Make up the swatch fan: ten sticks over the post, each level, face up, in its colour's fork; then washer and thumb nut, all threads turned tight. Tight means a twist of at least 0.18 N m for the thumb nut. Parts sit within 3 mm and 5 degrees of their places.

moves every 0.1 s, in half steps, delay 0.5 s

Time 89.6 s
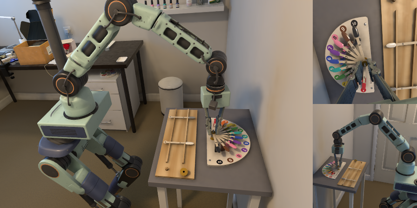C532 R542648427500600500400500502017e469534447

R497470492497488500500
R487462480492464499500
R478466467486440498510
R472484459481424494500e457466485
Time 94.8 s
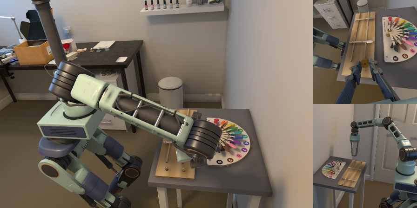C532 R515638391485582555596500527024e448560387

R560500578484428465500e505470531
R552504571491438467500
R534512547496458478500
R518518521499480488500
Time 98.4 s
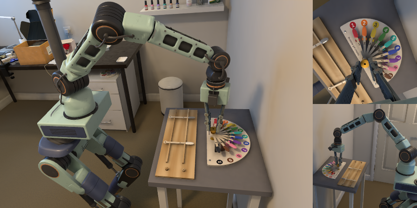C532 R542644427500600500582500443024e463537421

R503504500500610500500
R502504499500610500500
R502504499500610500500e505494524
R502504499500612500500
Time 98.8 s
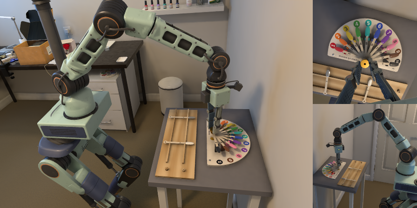C532 R542644427500600500513500401024e464535428

R502504499500612500500
R502504499500610500500
R502504499500610500500
R500504500500612500500
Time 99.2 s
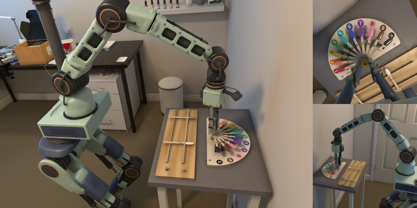C532 R542644427501600500436501423024e465533434

R500504500500612500500
R500504500498614501500e507502527
R500504500498610501500
R499504498500610500500
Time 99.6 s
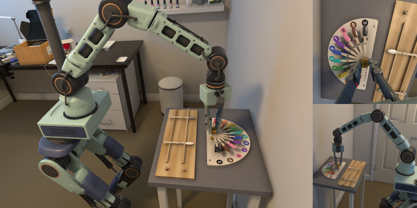C532 R542644427501600500400501496024e466532441

R500504500500612500500
R500504500498612501500
R500504500500608500500
R500506500500588500500e511510534
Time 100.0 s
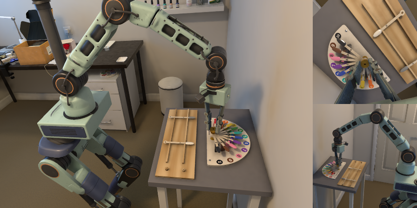C532 R542644427501600500430501571024e468532447

R497506500500566503500e515518551
R496508498500554503500e525534581
R496508498500548503500e531550599
R497506500498540501500e532562598
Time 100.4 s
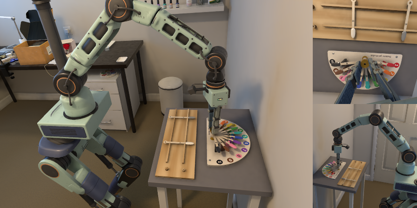C532 R542644427501600500504500600024e469533454

R499504498498528501500e525556574
hold
R499504498498504501500
hold
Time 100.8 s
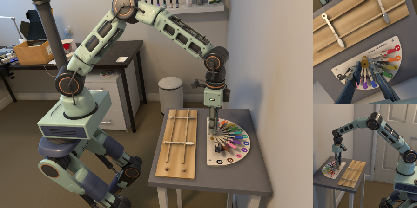C532 R542645428501600501546499589024e473539469

hold
R499504498498500501511
hold
hold
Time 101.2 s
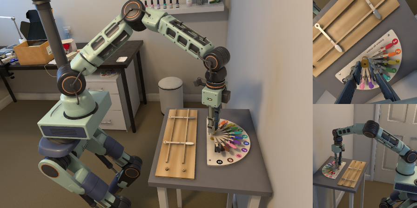C532 R542645428501600500556499583024e476546478

hold
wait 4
R500498500500494500500
R500498500500478500500
R500498500500458500500
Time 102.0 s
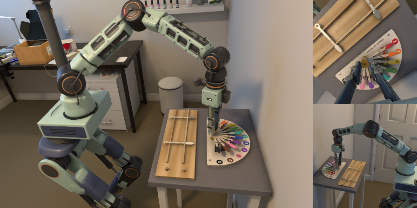C532 R542645427500600500557500582033e477546478

R500498500500438500500
R502498499500418500500
R500500500500404500500
R500502500500396500500
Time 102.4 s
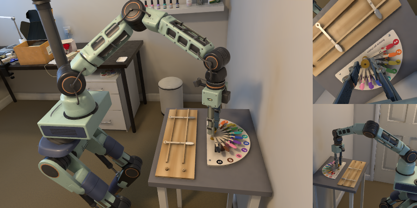C532 R542645427500600500550500587035e476545478

R500500500500392500500e492484476
R502500499500392500500
R502500499500392500500
R500500500500392500500
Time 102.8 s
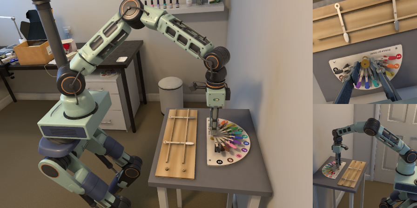C532 R542645427500600500494501600035e475542473

R500500500500392500500
R500500500501392502500
R502500499501394502500
R502500499502392499500
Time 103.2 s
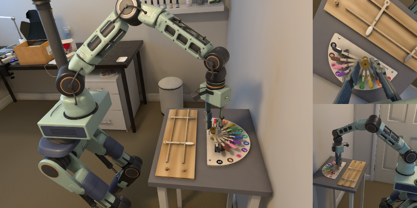C532 R543645427501600499423501563035e473538467

R500500500502392499500
R498500501500392500500e495494476
R501500502500392500500
R501500502500392500500
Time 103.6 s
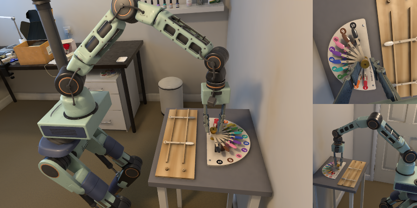C532 R543645427500600500401500486035e471535460

R502500499500392500500
R500502500500392500500
R498502501500394500500
R498502501500392500500
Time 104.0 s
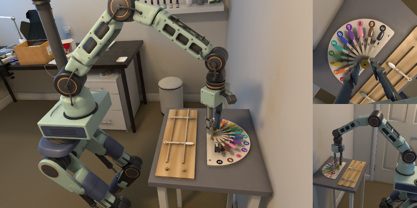C532 R543645427501600500443501418035e470534454

R498500501500392500500
R500500500501392502500
R500500500501392502500
R498502501500392500500
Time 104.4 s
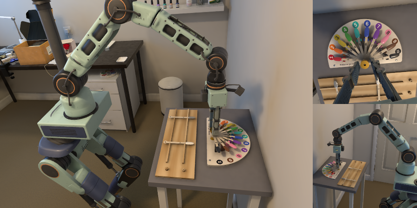C532 R543645427501600500520500402035e468533448

R498502501500392500500
R498500501500392500500
R500502500500394500500e495502479
R500502500500392500500
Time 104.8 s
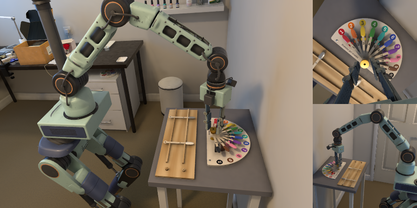C532 R543645427500600500586500449035e467533441

R498502501500390500500
R499500498502392499500
R499500498503394500500
R499500498500404500500
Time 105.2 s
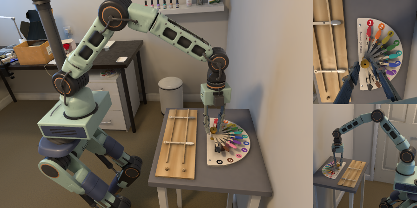C532 R542645427500600499596500527035e466533435

R500500500500424500500
R500500500500444500500e496512468
R500502500500450500500e492528436
R500502500500456500500e489548411
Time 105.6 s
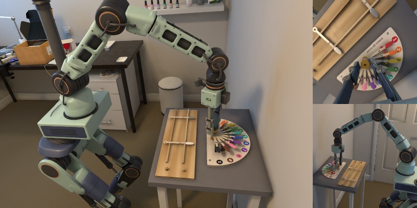C532 R542645427500600500546500589035e464535428

R502498499500466500500e489556414
R502498499502484499500
R501498502
hold
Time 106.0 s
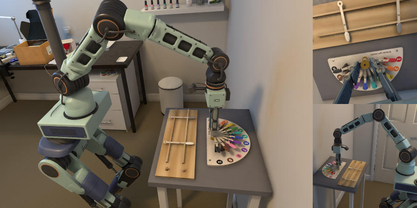C532 R542646427500600499498501600035e463538420

R501500502500500500500
R500500500500500500465
R500500500
hold
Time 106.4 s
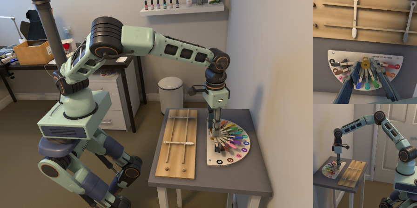C532 R542646427500600500482501598035e461545408

hold
hold
hold
R500500500500504500500
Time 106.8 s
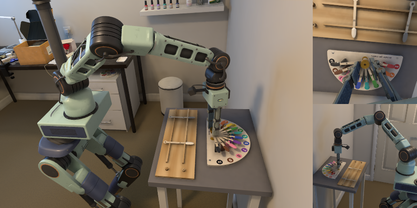C532 R542645427500600500482501598027e461545409

R500500500500518500500
R500500500500538500500
R500500500500560500500e502494509
R500500500500578500500
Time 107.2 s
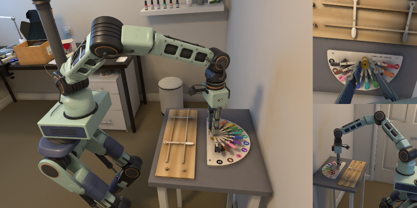C532 R542645427501600500482501598024e461545409

R500502500500594500500
R500502500500604500500
R500502500500606500500
R500502500500608500500
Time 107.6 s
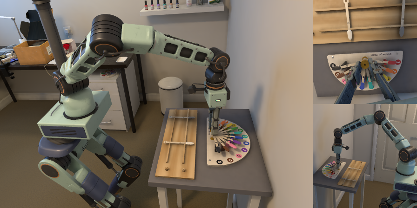C532 R542645427500600500509500600024e462544410

R500502500500608500500
R500502500500608500500
R500502500500608500500
R500502500500608500500
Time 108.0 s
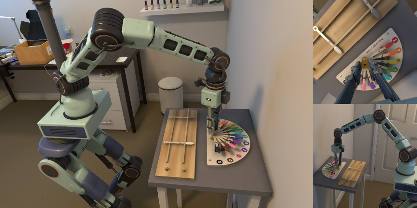C532 R542645427500600500575500566024e462540416

R500502500500606500500
R502500499500608500500
R502500499500608500500
R502500499500610500500
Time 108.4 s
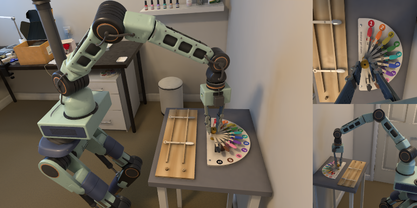C532 R542645428500600500599500489024e463537423

R502500499500608500500e507496522
R502500499500608500500
R502500499501606502500
R502500499501606502500
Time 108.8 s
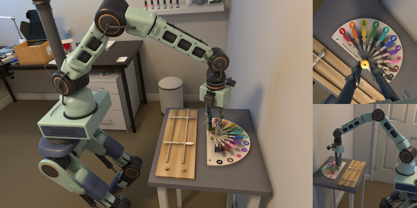C532 R543645427501600500560500420024e465534430

R502500499500610500500
R500500500500608500500
R500500500500608500500
R500500500498608501500
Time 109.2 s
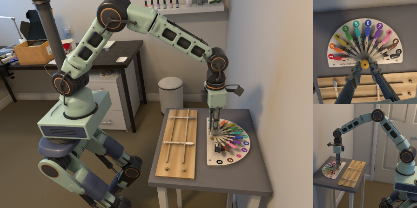C532 R543645427501600500483500402024e466533435

R500500500498606501500
R500500500498608501500
R500500500498610501500
R500502500498608501500
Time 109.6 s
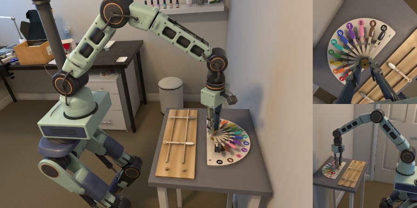C532 R543645427501600501416501446024e467533442

R500502500498608501500
R500502500500608500500
R500502500500608500500e508506524
R501502502498608501500
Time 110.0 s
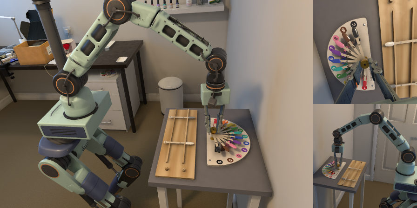C532 R542645427501600500403501525024e468533449

R501502502500608500500
R501502502500602500500
R500502500500582500500
R500502500500562500500e511516532
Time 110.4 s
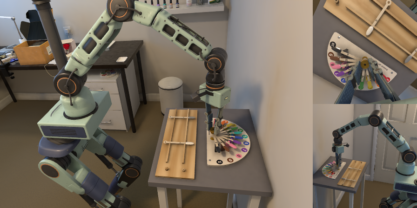C532 R542646427501600500452501588024e470534455

R500504500501554502500e522536563
R499504498501546502500e529554586
R500502500498532501500e527558580
R500502500497516500500
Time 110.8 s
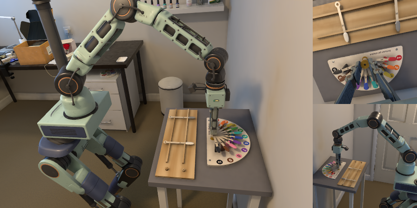C532 R542646428501600500524500597024e471536461

hold
R500502500498500501500
hold
hold
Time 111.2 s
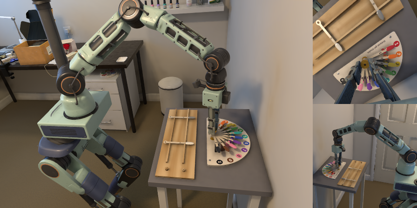C532 R542646428500600501555499584024e476545476

R500502500498500501511
hold
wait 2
R500498500500494500500
R500498500500480500500
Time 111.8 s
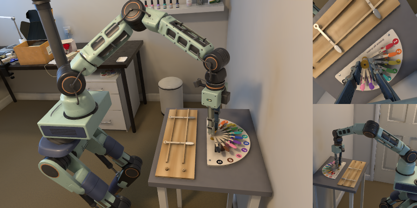C532 R542646428501600500557500582024e477546478

R499500498500462500500
R499500498500440500500e497492490
R499500498500420500500
R500500500500404500500
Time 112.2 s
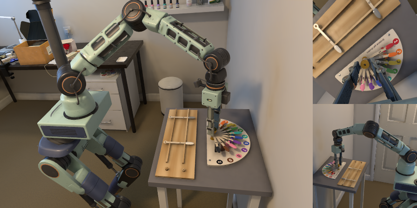C532 R542646428500600500557500582035e477546478

R500500500500396500500
R502498499500392500500
R502498499500392500500
R502498499502392499500
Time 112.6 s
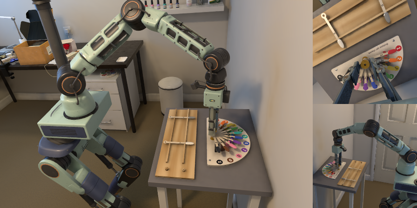C532 R542646428500600499524500597035e476544475

R500500500501394502500
R500500500500392500500
R502500499500390500500
R502500499500392500500e494492475
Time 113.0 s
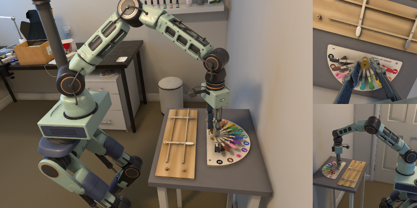C532 R542646427501600499447501585035e474539469

R501500502500392500500
R498500501500392500500
R500500500501392502500
R502500499501392502500
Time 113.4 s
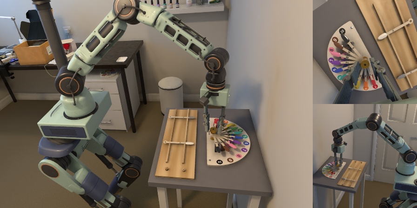C532 R543646427501600500402501520035e472536462

R501500502500392500500
R500500500502392499500
R500500500500392500500
R500500500500392500500
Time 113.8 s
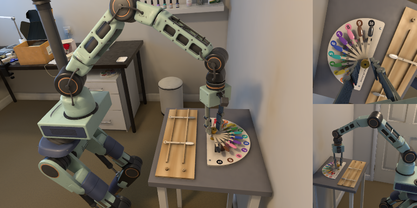C532 R542646427501600500419500442035e470534456

R498500504500392500500
R498502501500394500500
R500502500501392502500e498500477
R500500500501392502500
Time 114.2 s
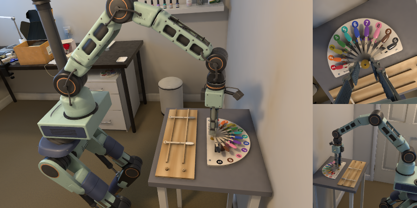C532 R543646427501600500488500401035e469533449

R498500501500394500500
R497502500500392500500
R500500500500392500500
R500500500500394500500
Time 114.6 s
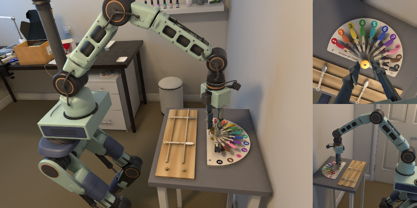C532 R543646428500600500565500424035e468533443

R497500500502394499500
R499500498503394500500
R502500499500392500500
R500500500500392500500
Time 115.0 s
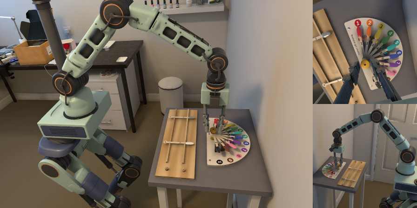C532 R542646427500600499600500496035e466533437

R498500501500402500500
R500500500500424500500
R500502500500440500500e495512469
R500502500500448500500e491530437
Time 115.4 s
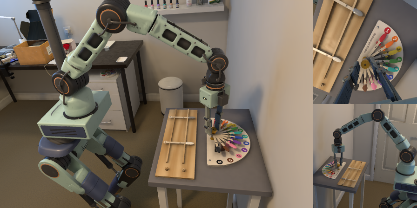C532 R542646427500600500571500570035e465534430

R500502500501456502500e487550412
R502498499502468499500e488554417
R502498499502482499500
R500498500e498512484
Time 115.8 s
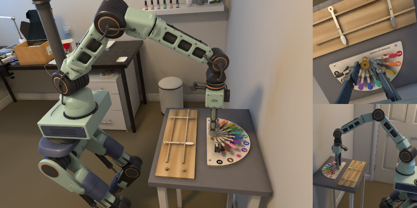C532 R542646427500600499513501599035e464536424

Re501504494
hold
hold
hold
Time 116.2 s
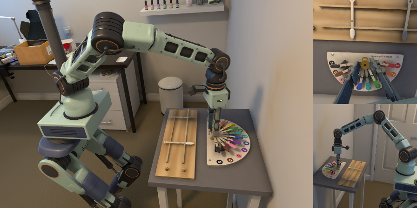C532 R542646427500600500483500599035e462545409

hold
hold
R498500501
hold
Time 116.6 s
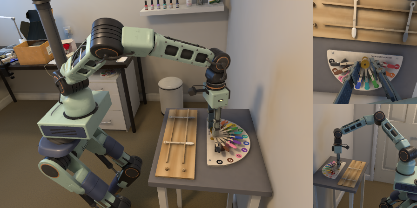C532 R542646427500600500482500598035e462546408

hold
R500500500500500500465
hold
hold
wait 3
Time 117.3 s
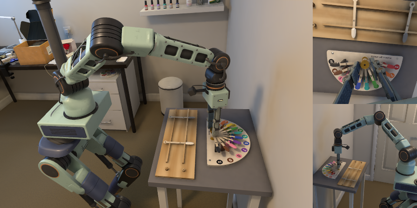C532 R542646427500600500482500598035e461546408

hold
R501500502500512500500
R501500502500528500500
R501500502500548500500
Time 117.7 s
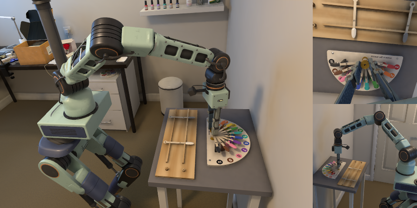C532 R542646427500600500482500598024e461546408

R500500500500568500500
R501500502500586500500
R501502502500600500500
R501502502500606500500
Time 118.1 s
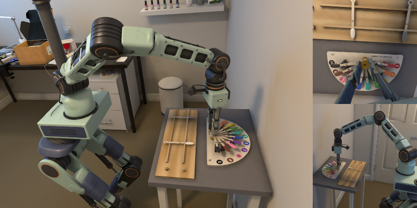C532 R542646427500600500492500600024e462545409

R500502500500608500500
R500502500500608500500
R500502500500608500500e505488526
R500502500498608501500
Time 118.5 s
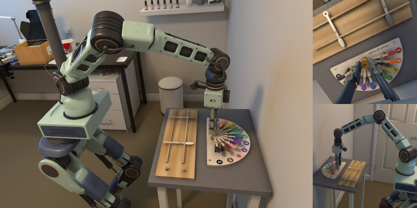C532 R542646427500600500552500585024e462541414

R500500500498608501500
R500500500500608500500
R500500500500606500500
R500500500500608500500
